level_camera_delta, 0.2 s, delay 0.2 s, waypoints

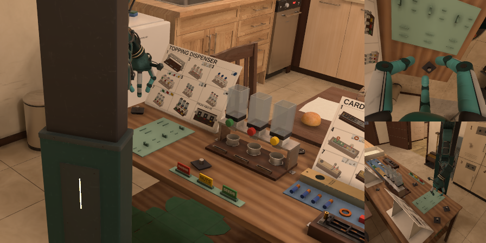R -132 711 1750, 1 100 0, -84 0 -54, 52, tips 0 -34 152, 29 17 152, -30 17 153. Base. Camera 883, 2 43 90, 100 -6 0

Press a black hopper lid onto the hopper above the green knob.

R414565528501479501499t500500500i500500500m500500499 B500500500
